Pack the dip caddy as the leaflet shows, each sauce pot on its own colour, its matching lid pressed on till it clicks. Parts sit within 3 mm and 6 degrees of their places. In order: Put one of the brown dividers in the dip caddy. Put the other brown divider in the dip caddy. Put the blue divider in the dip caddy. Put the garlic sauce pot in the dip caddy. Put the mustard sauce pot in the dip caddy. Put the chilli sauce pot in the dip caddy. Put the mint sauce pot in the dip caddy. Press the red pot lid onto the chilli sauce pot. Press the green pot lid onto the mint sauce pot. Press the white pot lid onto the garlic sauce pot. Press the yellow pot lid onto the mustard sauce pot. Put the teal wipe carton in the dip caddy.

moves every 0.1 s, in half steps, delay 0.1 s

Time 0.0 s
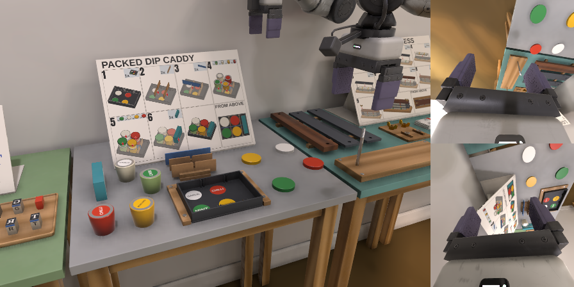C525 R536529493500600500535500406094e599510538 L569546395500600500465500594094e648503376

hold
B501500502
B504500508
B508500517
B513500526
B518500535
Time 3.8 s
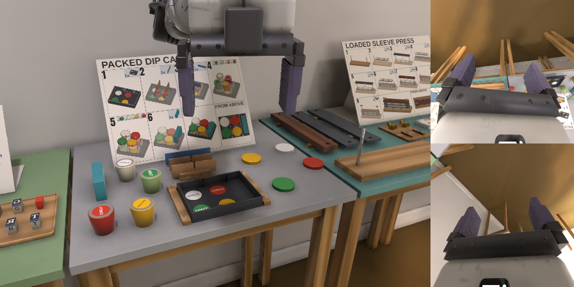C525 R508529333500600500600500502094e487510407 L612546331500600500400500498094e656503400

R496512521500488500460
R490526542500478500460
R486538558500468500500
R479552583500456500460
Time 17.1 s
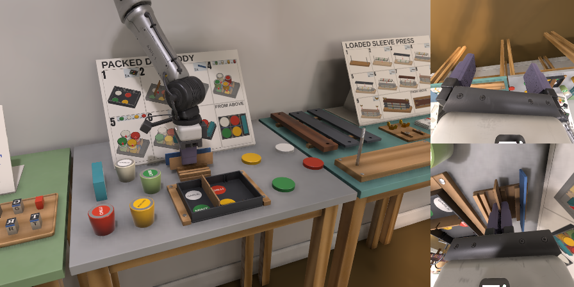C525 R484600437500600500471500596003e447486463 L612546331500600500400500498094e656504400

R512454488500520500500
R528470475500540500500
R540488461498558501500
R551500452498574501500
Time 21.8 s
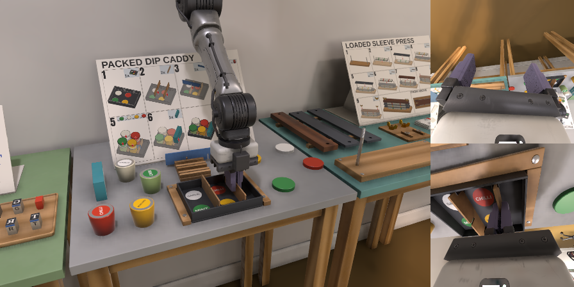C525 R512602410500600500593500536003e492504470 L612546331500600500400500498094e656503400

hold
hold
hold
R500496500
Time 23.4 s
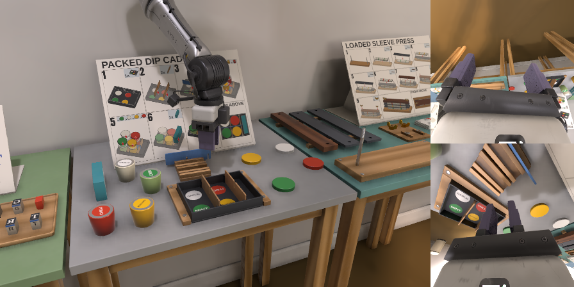C525 R496587435499600500521500598024e457485476 L612546331500600500400500498094e656503400

R464500562499430498500
R472500547499446498500
R482504530502466499500
R489508516503482501500
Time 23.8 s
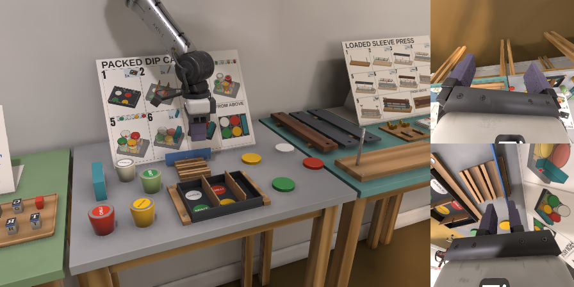C525 R489587447500600500475500597024e445477472 L612546331500600500400500498094e656503400

R498510505500494500500
R501508502
R500508500
R500506500
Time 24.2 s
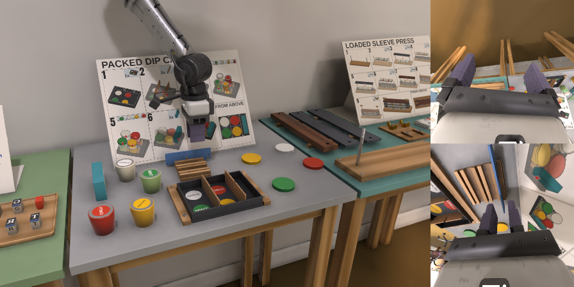C525 R488589448500600500471500596024e445477471 L612546331500600500400500498094e656503400

hold
hold
hold
R499514498
R501528497
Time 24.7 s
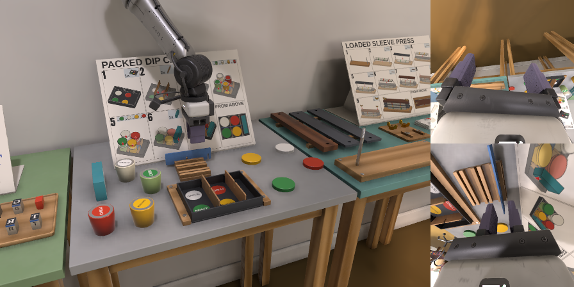C525 R488590448500600500471500596024e445478471 L612546331500600500400500498094e656503400

R503540497
R504544498
R500540500
R500532500500500500476
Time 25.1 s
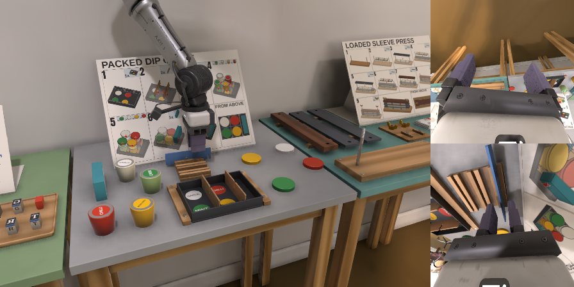C525 R488597448500600500471500596024e449483470 L612546331500600500400500498094e656503400

R500518500
hold
R500500500
hold
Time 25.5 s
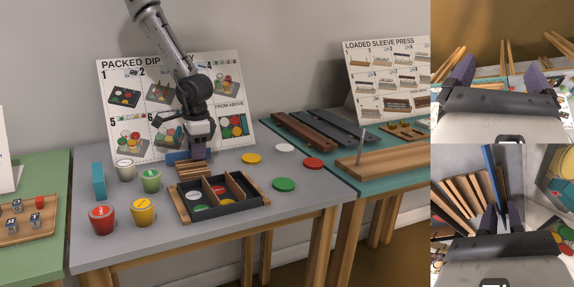C525 R489602448500600500471500596023e451486469 L612546331500600500400500498094e656503400

hold
hold
hold
R500498500
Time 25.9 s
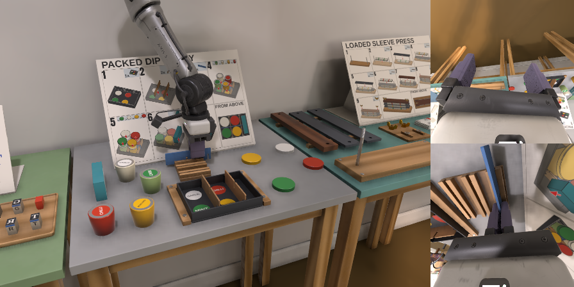C525 R488601448500600500471500596003e451486469 L612546331500600500400500498094e656503400

R500486500
R501470497
R506450484
R513442464500498500500e474478496
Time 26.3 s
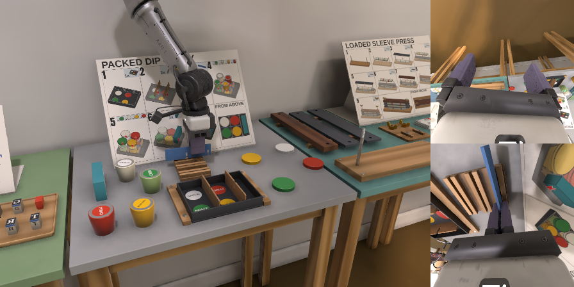C525 R489597447500600500471500596003e450484469 L612546331500600500400500498094e656503400

R527458427500496500500e487504475
R540482396500494500500e506532454
R548498374500494500500
R548500374500494500500
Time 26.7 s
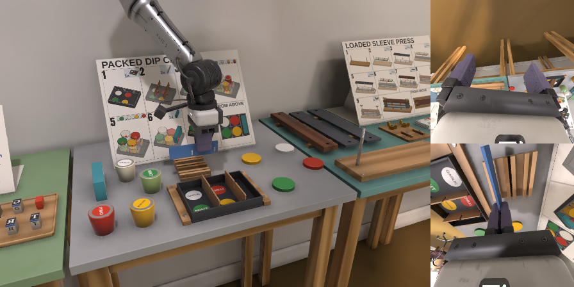C525 R495590431500600500468500595003e447484465 L612546331500600500400500498094e656503400

R544500385
R539500400500496500500
R527502432
R516506461500498500500
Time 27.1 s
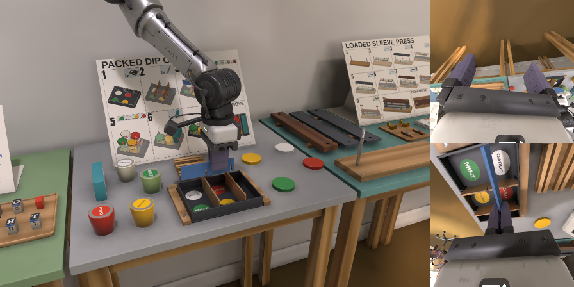C525 R504590409500600500465500594003e453494452 L612546331500600500400500498094e656503400

R506508484
R502510495
R499508498
R498506501
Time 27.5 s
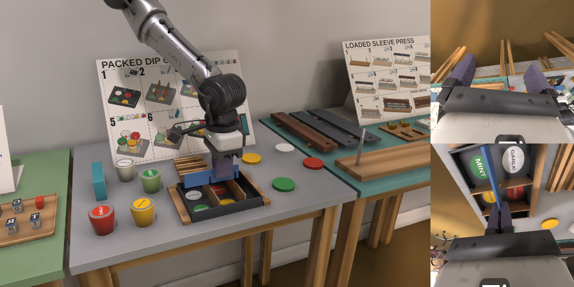C525 R505592405500600500465500594003e455497448 L612546331500600500400500498094e656503400

R500504500
hold
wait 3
R500502500
R499506503
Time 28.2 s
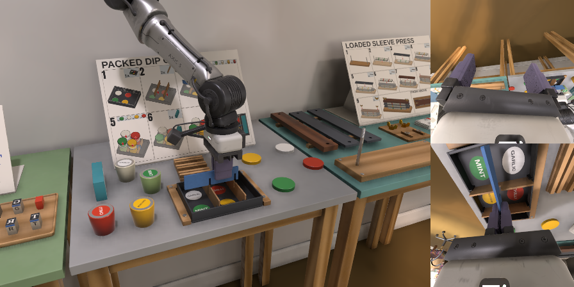C525 R505593405500600500465500594003e456497448 L612546331500600500400500498094e656503400

R501510502
R500510500
R501510497
R500512500
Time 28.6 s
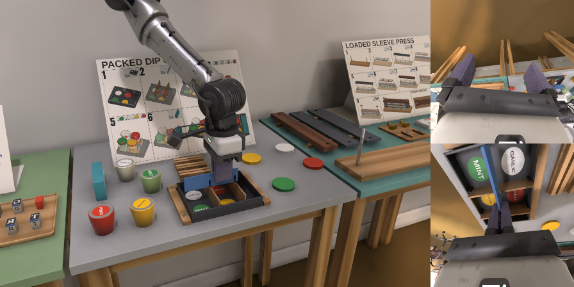C525 R505594406500600500465500594003e456498448 L612546331500600500400500498094e656503400

R501512502
R500512500
R499510498
R500512500
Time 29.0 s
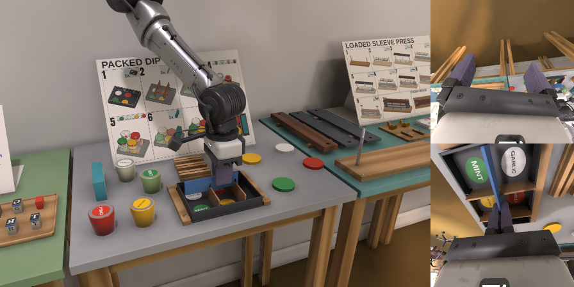C525 R505597406500600500465500594003e458499447 L612546331500600500400500498094e656503400

R500512500
R500512500
R500510500
R501510502
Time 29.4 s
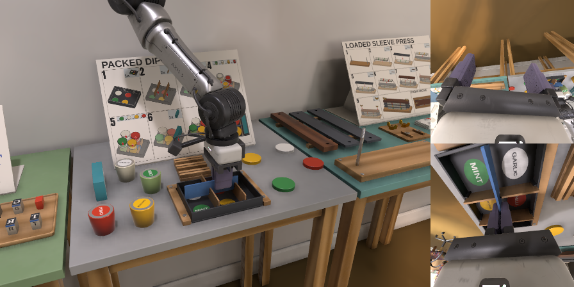C525 R505599405500600500465500594003e459500447 L612546331500600500400500498094e656503400

R500512500
R500512500
R500512500
R500510500
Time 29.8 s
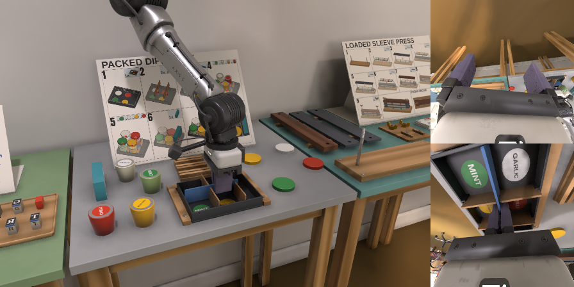C525 R505602405500600500465500594003e460500446 L612546331500600500400500498094e656503400

R500508500
R500500500
hold
hold
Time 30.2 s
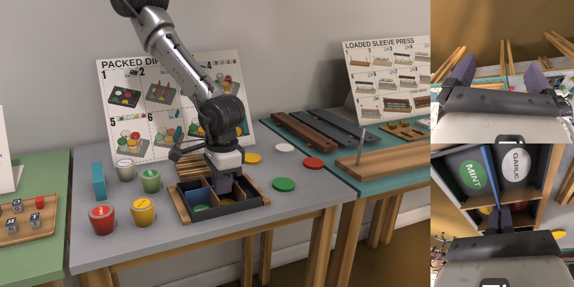C525 R505603406500600500464500593003e461501446 L612546331500600500400500498094e656503400

hold
hold
hold
R500500500500500500522
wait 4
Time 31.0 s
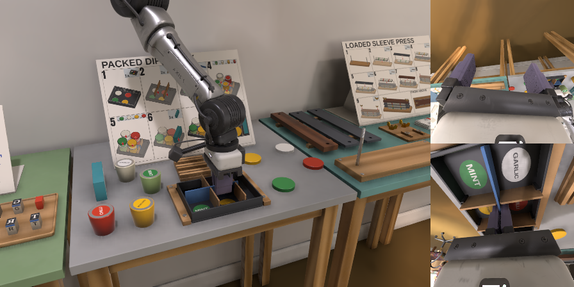C525 R505602406500600500465500594005e461501446 L612546331500600500400500498094e656503400

hold
hold
hold
R500498500
R500486500
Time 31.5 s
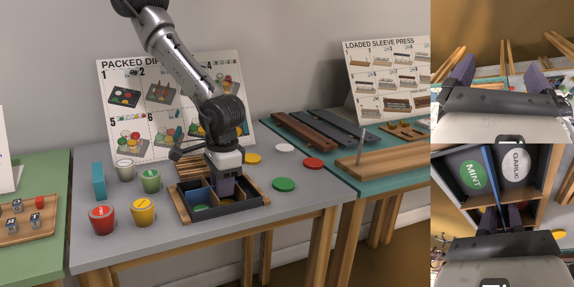C525 R505602406500600500465500593025e461501446 L612546331500600500400500498094e656503400

R496468502
R491442504
R477426508500498500540
R447432519499498498540
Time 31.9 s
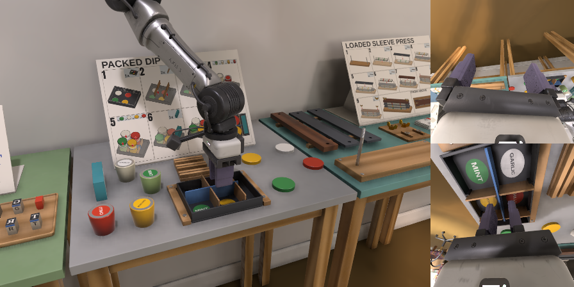C525 R504594406500600500464500593025e457498447 L612546331500600500400500498094e656503400

R415452530500500500540
R391476541500500500540
R384492544500500500540
R379500544500500500540
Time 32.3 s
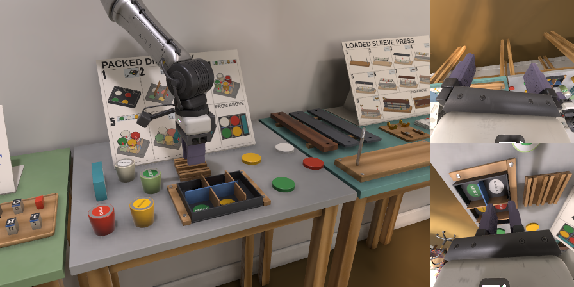C525 R486585413500600500464500593025e442485450 L612546331500600500400500498094e656503400

R381500543500500500540
R381500543500500500540
R384500544500500500540
R395500539
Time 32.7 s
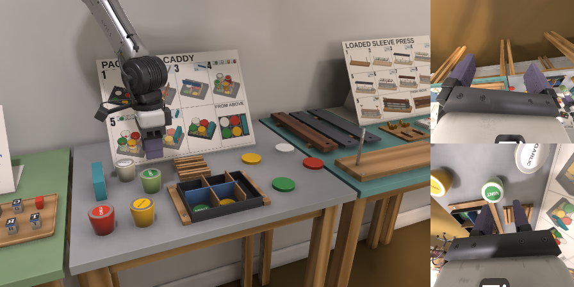C525 R461585421500600500464500593044e430471450 L612546331500600500400500498094e656503400

R414502533
R442504521
R466506513
R487508506
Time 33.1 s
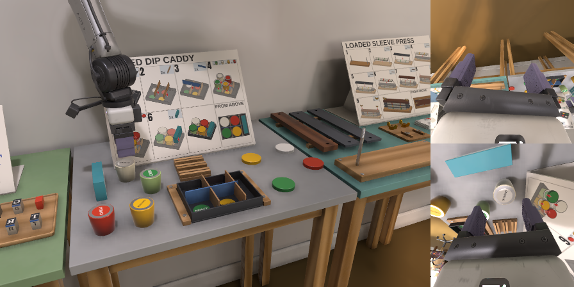C525 R445586427500600500464500593071e425463448 L612546331500600500400500498094e656503400

R496510502
R502510499
hold
R500504500
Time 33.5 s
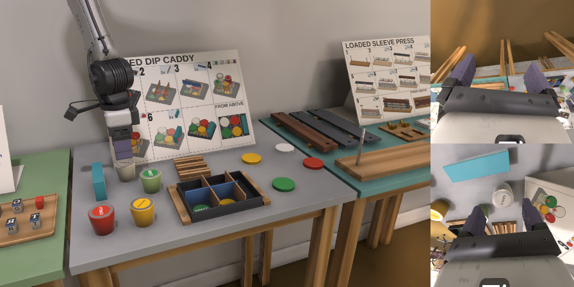C525 R445588428500600500464500593071e426464448 L612546331500600500400500498094e656503400

hold
R500500500
hold
R500502500
R501512502
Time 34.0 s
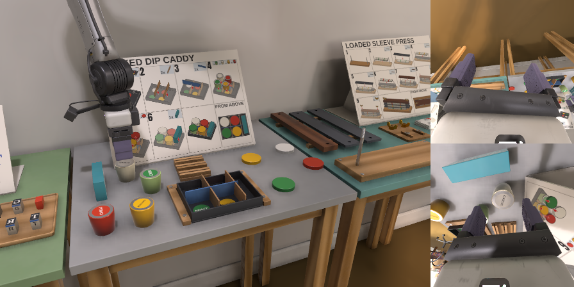C525 R444588428500600500464500593071e426465448 L612546331500600500400500498094e656503400

R501522502
R501534502
R500540500
R503538501500502500500
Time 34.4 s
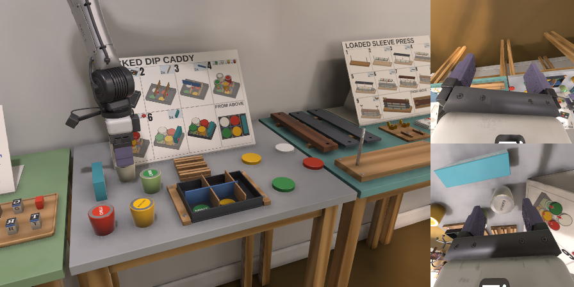C525 R444593428500600500464500593071e428468448 L612546331500600500400500498094e656503400

R500526500500502500460e518524505
R499514498500500500460e511514506
R498504501500500500460e504504505
R500500500498500501460
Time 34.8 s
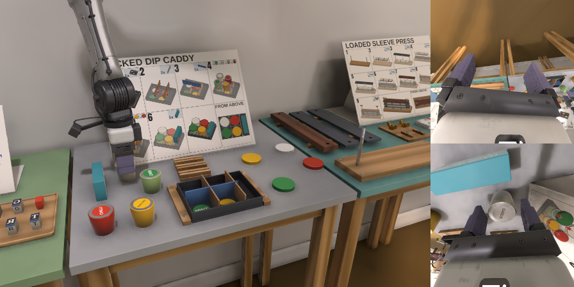C525 R445598428500600500464500593061e432474448 L612546331500600500400500498094e656503400

R500498500498500501460
R500500500500500500460
R500498500500500500490
R498486501500500500490
